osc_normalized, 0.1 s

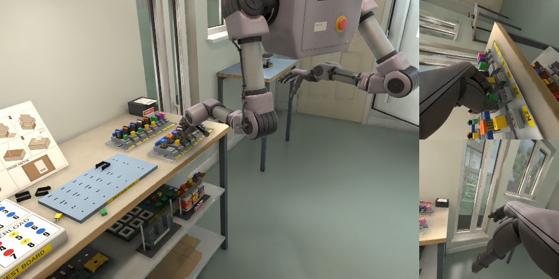R 319 -237 211, 45 39 -81, 89 -17 42, 96, tips 15 -12 123, 26 105 124, 5 106 125, -16 106 122, -40 102 103. L 410 276 56, 49 39 -78, -67 74 -6, 5, tips 14 -25 127, 21 -51 123, 5 -39 106, -11 -40 66, -27 -38 59. Base. Camera -757 800 655, 78 -44 -44, -50 -86 -3

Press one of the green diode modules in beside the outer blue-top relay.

[0.000, 0.000, 0.000, 0.000, 0.000, 0.000, -1.00, 0.000, 0.000, 0.000, 0.000, 0.000, 0.000, 0.000, 0.000, 0.000, 0.000, 0.000, 0.000, 0.000, 0.000, 0.000, 0.000, 0.000, 0.000, 0.000, 0.000, 0.000, 1.00, -0.009, 0.058, -0.003, 0.006, -0.062, 0.034, 0.000, 0.042, -0.034, 0.000, 0.000, 0.000, 0.000, 0.000, 0.000, 0.000, 0.000, 0.000]
